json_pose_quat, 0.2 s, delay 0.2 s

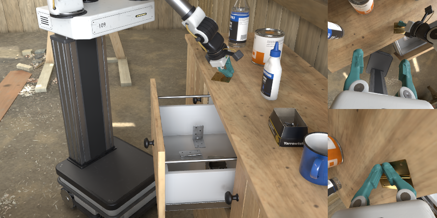R 572 87 266, 21 52 -83, 19 -85 -48, 0. L 421 179 540, 30 0 -95, 7 -100 2, 72. Camera 1126 -902 726, -57 67 -48, 76 65 0
{"right": {"position": [0.572, 0.087, 0.266], "rotation": [0.263, -0.954, -0.065, -0.130], "gripper": 0.000}, "left": {"position": [0.421, 0.179, 0.540], "rotation": [0.006, 0.988, 0.038, 0.150], "gripper": 0.072}}

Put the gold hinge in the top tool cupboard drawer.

{"right": {"position": [0.572, 0.086, 0.256], "rotation": [0.262, -0.954, -0.065, -0.131]}}
